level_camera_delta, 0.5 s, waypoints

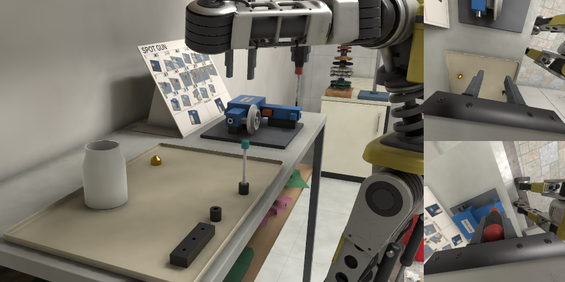R 273 162 1323, 1 100 2, 83 0 -55, 29. L 71 168 1048, 0 100 0, 89 0 -47, 46. Base. Camera 391, 0 31 95, 100 -1 0

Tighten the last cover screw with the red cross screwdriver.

R500497500500377500490 L501500500 B500500500
